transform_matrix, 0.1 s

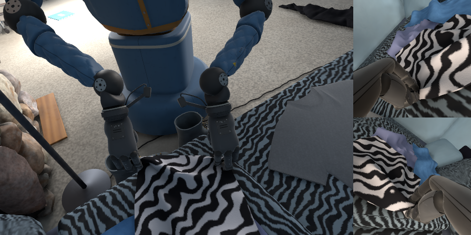R 646 138 348, 0 0 -100, 93 37 0, 1, tips 16 36 125, 24 54 125, 6 53 127, -13 48 121. L 581 356 312, 0 0 -100, -92 -39 0, 6, tips 17 -35 123, 24 -52 125, 6 -62 124, -13 -50 121. Camera 923 374 826, -67 -24 -70, -22 97 -12
right matrix: -0.373 0.928 -0.002 0.646 0.928 0.373 -0.003 0.138 -0.002 -0.003 -1.000 0.348; gripper: 0.001; thumb: 0.016 0.036 0.125; index: 0.024 0.054 0.125; middle: 0.006 0.053 0.127; ring: -0.013 0.048 0.121
left matrix: 0.391 -0.920 0.005 0.581 -0.920 -0.391 0.000 0.356 0.002 -0.005 -1.000 0.312; gripper: 0.006; thumb: 0.017 -0.035 0.123; index: 0.024 -0.052 0.125; middle: 0.006 -0.062 0.124; ring: -0.013 -0.050 0.121

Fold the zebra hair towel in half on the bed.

right matrix: -0.374 0.928 -0.002 0.645 0.928 0.374 -0.003 0.138 -0.002 -0.002 -1.000 0.349; gripper: 0.000; thumb: 0.022 0.075 0.106; index: 0.022 0.033 0.115; middle: 0.006 0.038 0.118
left matrix: 0.391 -0.921 -0.001 0.579 -0.921 -0.391 0.001 0.356 -0.001 0.000 -1.000 0.312; gripper: 0.000; thumb: 0.021 -0.068 0.108; index: 0.022 -0.033 0.116; middle: 0.006 -0.053 0.121; ring: -0.013 -0.052 0.121
